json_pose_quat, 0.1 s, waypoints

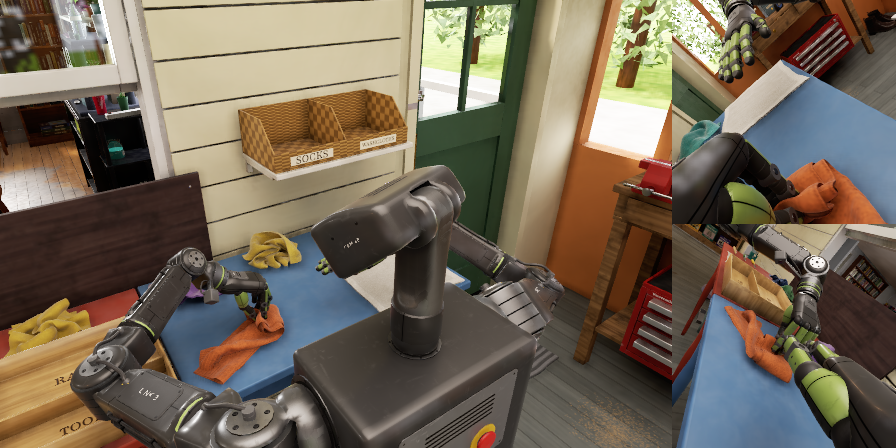R 435 -210 891, 11 30 -95, 38 87 32, 30, tips 55 104 74, 27 143 96, 4 153 102, -18 145 98, -40 123 86. L 520 16 846, -1 -19 -98, 10 98 -19, 1, tips 16 -36 125, 22 -52 126, 4 -51 127, -12 -47 122, -28 -49 109. Base. Camera -309 326 1536, 75 -48 -46, -54 -84 -2
{"right": {"position": [0.435, -0.210, 0.891], "rotation": [0.021, 0.202, 0.966, 0.159], "gripper": 0.030, "thumb": [0.055, 0.104, 0.074], "index": [0.027, 0.143, 0.096], "middle": [0.004, 0.153, 0.102], "ring": [-0.018, 0.145, 0.098], "little": [-0.040, 0.123, 0.086]}, "left": {"position": [0.520, 0.016, 0.846], "rotation": [0.001, -0.049, -0.994, 0.097], "gripper": 0.001, "thumb": [0.016, -0.036, 0.125], "index": [0.022, -0.052, 0.126], "middle": [0.004, -0.051, 0.127], "ring": [-0.012, -0.047, 0.122], "little": [-0.028, -0.049, 0.109]}, "base": [0.000, 0.000, 0.000]}

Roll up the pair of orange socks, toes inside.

{"right": {"position": [0.434, -0.210, 0.891], "rotation": [0.022, 0.200, 0.967, 0.158], "middle": [0.004, 0.154, 0.102]}, "left": {"position": [0.519, 0.005, 0.862], "rotation": [0.004, -0.077, -0.991, 0.110], "gripper": 0.000, "thumb": [0.020, -0.071, 0.109], "index": [0.018, -0.031, 0.117], "middle": [0.005, -0.041, 0.121], "little": [-0.027, -0.050, 0.109]}}
